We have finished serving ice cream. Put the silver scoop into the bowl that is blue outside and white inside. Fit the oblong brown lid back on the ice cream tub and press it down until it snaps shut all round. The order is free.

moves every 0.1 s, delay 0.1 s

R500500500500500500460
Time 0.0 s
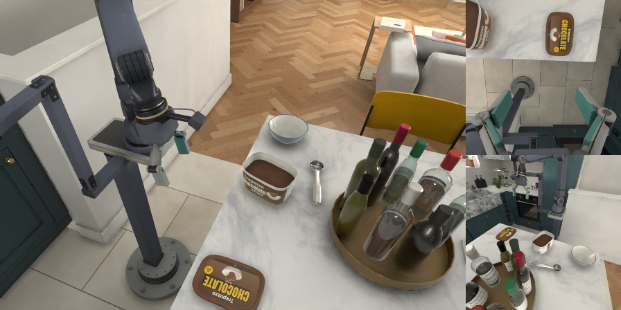C543 R470617366521597489474495404096e428551440

R509508493
R523521483500501499500
R532530477500501498500
R534532475500501498500
R534531475500501498500
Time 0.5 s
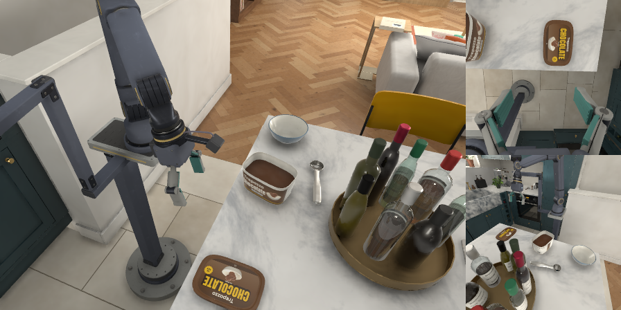C543 R482629357523597489473496404086e436554427

R535531475500501497500
R534531474500501497500
R534531474499501498500
R534531475499502498500
R534531475500502497500
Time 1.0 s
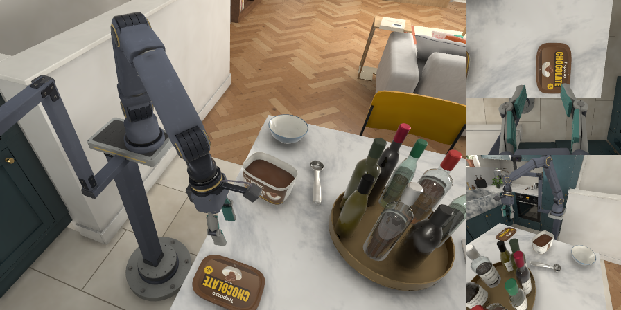C543 R501646343525596489470497405056e449564408

R534531475
R534531475500501498500
R533532475499501497500
R532532476499501497500
R526534480500502498500e515536478
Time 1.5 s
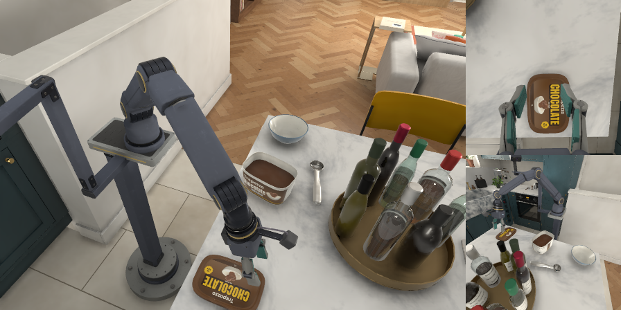C543 R520664330529595490469499405056e462583393

R517537487500502498500
R509528493
R503512497
hold
hold
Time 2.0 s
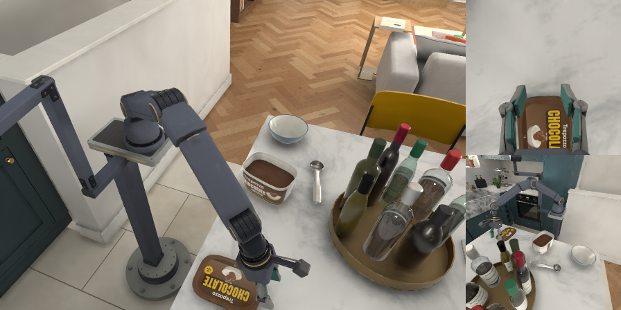C543 R525675327530595489467500406056e466593388

R500501500
R500509500
R499518500
R496517502
R492511503
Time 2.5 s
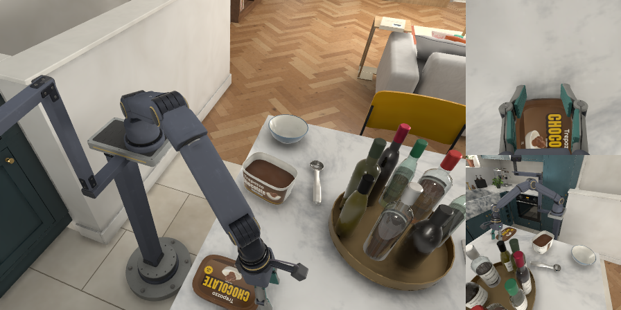C543 R524681327530595489467500406056e466595387

R485505505
R480502507
R478501508
R478500508500500501500
R480500507
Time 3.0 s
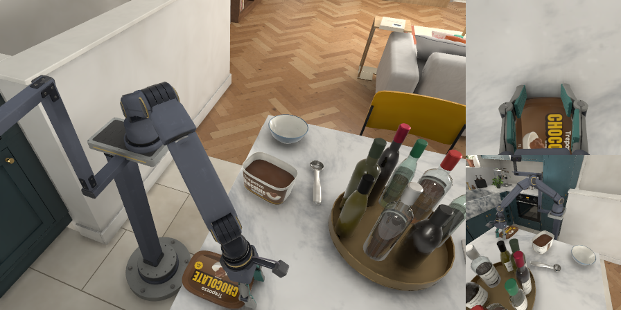C543 R514682330530595489467499406056e460588388

R484500506501500501500
R491500503
hold
hold
hold
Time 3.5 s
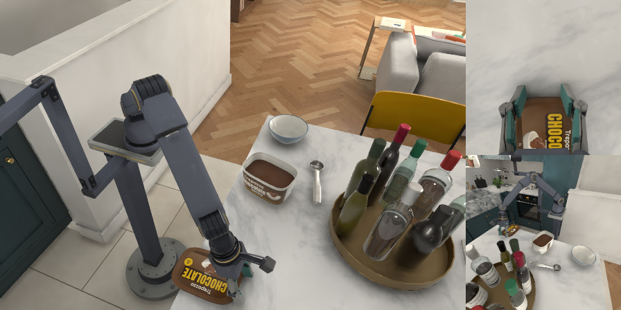C543 R509682332530595490467500406056e458585388

R502491501498500500500
R502482502496500500477
R498484505491499501500
R493489509486499501500
R489492512483499501500
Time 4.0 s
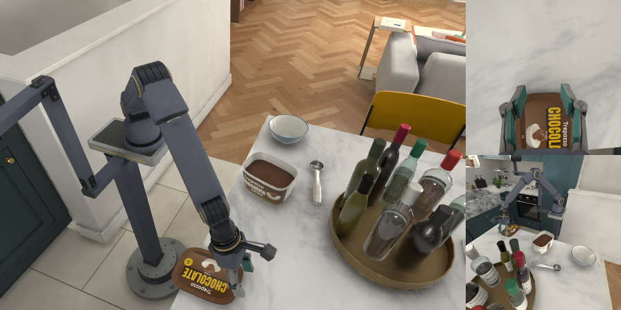C543 R508676334529593477468487406054e457577396

R487494513482498502500
R487495514482498503500
R487496513482499503500
R488496513481499502500
R488496514482500502500
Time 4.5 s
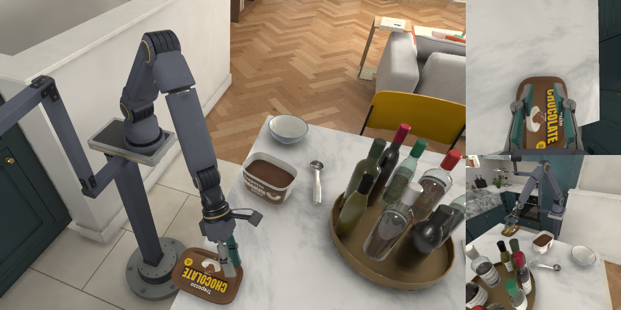C543 R501673342528580447471454416033e463569412

R487496514482501503500
R487497514481501504500e532507535
R487498515481501504500e533512533
R487498516482502503500
R486499517482503503500
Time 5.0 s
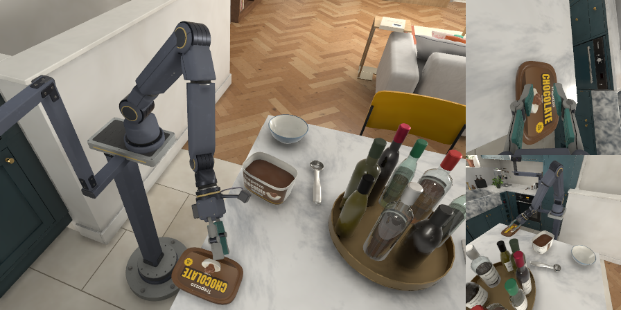C543 R493671350523558422473427438033e478572430

R486501518481503504500
R486503518481502504500
R485503518482502505500
R483504518482502505500e532544526
R483506517482501505500
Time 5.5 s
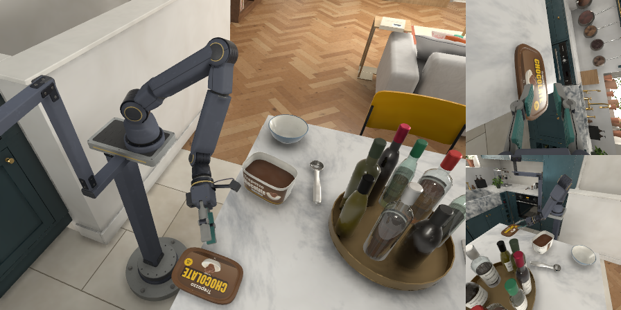C543 R484672360516529406478408468033e495591444

R482508515482499506500
R480510512483497507500
R479513507486494507500
R480516501489491508500
R481517494492487508500
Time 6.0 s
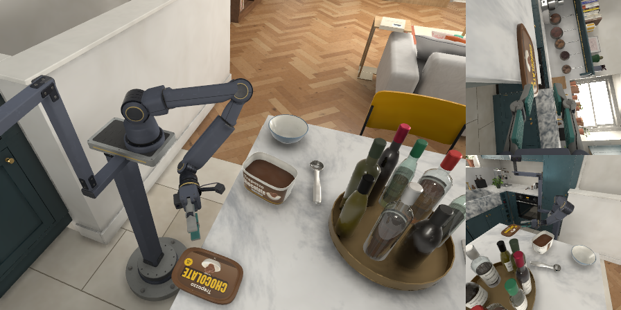C543 R474678365524502403491400496033e506626448

R483517488495485507500
R488515485498487505500e492558480
R494511484499490503500e491539483
R501506483500495502500e495512480
R505502484e499492478
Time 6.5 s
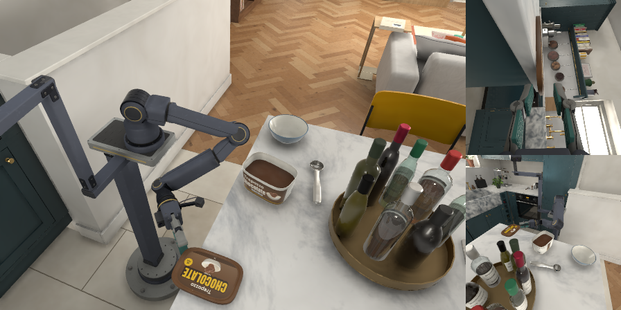C543 R469685357544500410500400500033e504651437

R504500490500500500500e500490486
hold
hold
hold
R500500500500500500467
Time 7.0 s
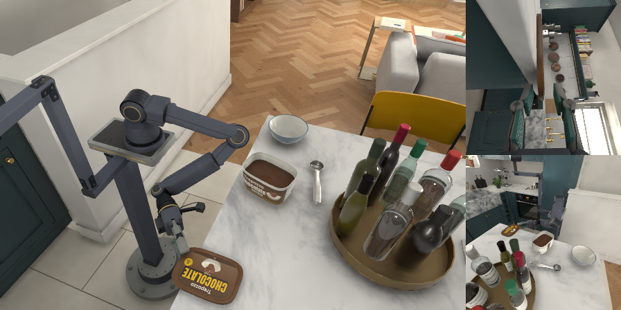C543 R470685354544500410500400500033e504649434

hold
hold
hold
hold
hold
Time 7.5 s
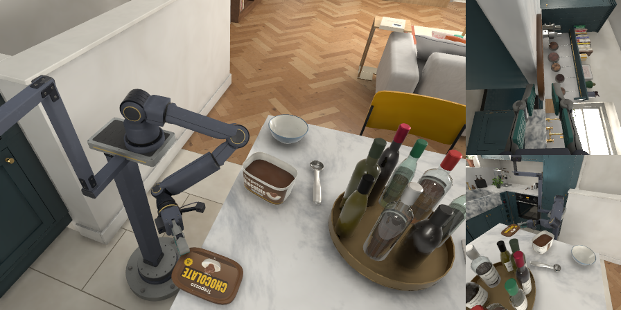C543 R470685354544500410500400500020e504649434

hold
hold
hold
hold
R502492502500502499500
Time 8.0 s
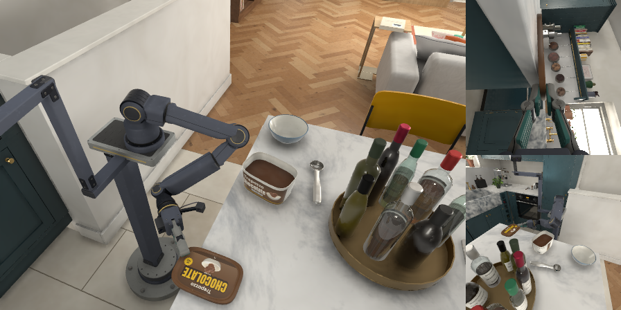C543 R470685354544500410500400500009e504649434

R506478506499504497500
R513468512498507495500
R520466518497511492500
R524468524498513490500
R525468529499512490500
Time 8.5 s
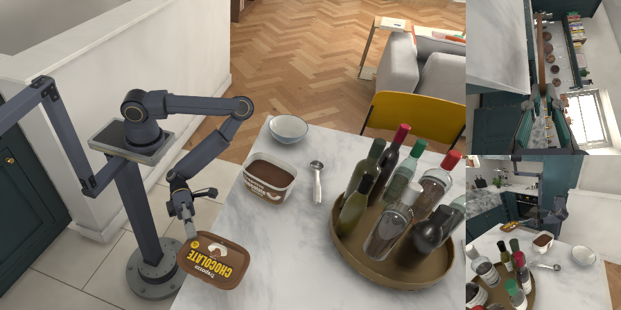C543 R478669362528493404488401504008e506621448

R524470534499510491500
R523472537500508493500
R522475540501505496500
R520478542501503498500
R519481544500502500500
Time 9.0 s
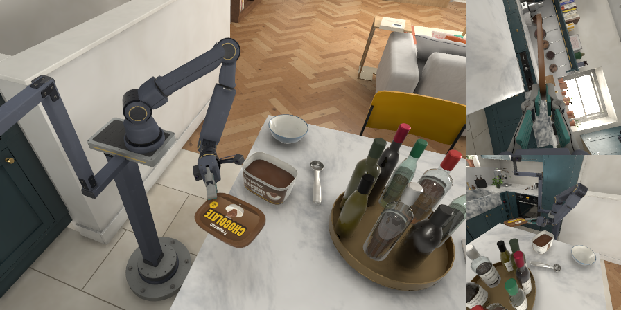C543 R490655384514493401478402504008e491590468

R518484546499501502500
R518488547498499503500
R520493548498499504500
R521498548498499505500e490498515
R522503547498499505500e498504510
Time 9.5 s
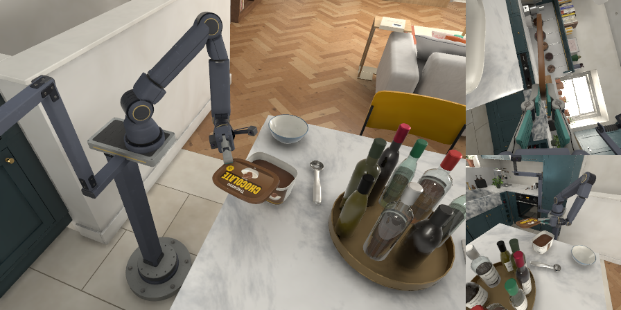C543 R500650411515493401485401504008e479581479

R524508545498499504500e506510506
R525513543498499504500e511516505
R523517538499499504500e512521509
R520521530499499503500
R514517519
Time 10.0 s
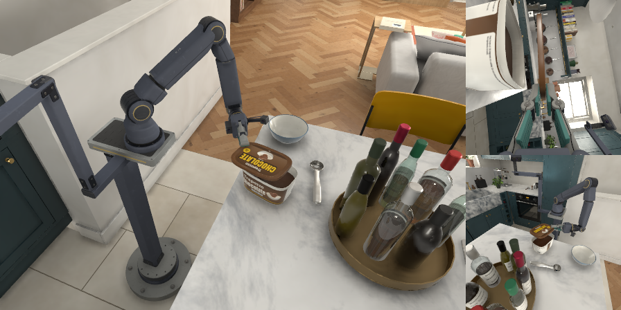C543 R512657434516493402492400506008e483589484

R506509507500500501500
hold
hold
hold
hold
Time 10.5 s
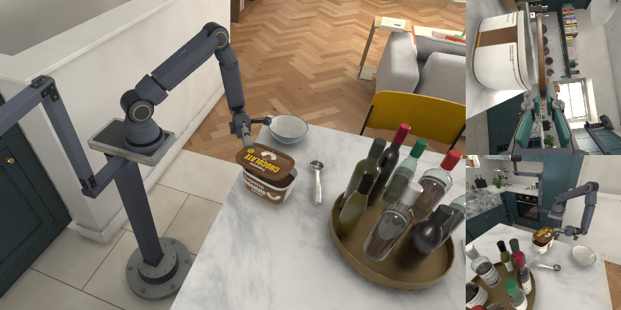C543 R513660435516493402493400505008e484591485

R501505500500500501500
R501510500501500502500
R500511499
R500509499501500501513
hold
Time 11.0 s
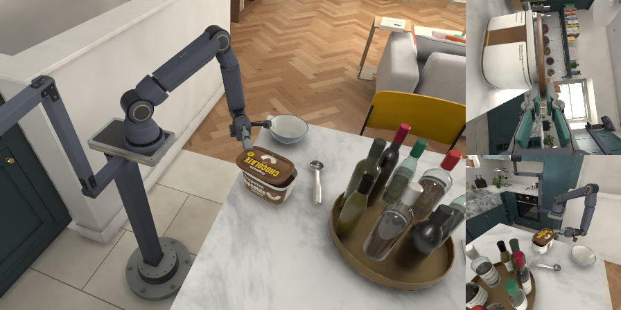C543 R513664435516495401495400504008e486595485

R500501500
hold
hold
hold
hold
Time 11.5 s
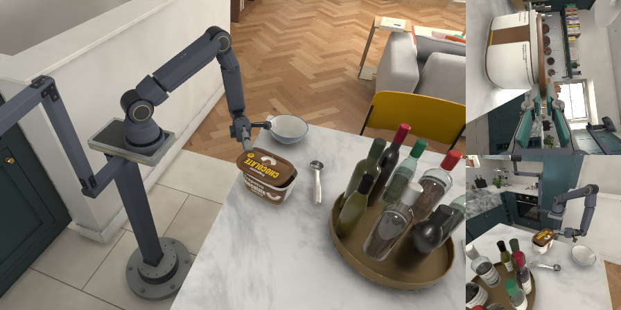C543 R513664435516495401496400504011e486595485

hold
hold
hold
hold
hold
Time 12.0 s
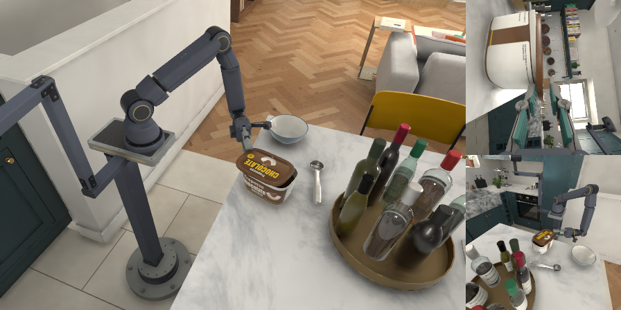C543 R513664435516495401496400504022e486595485

R494500505501500501500
R487500509502500501500
R485499509502500502500
R485497505
R485492495501500502500
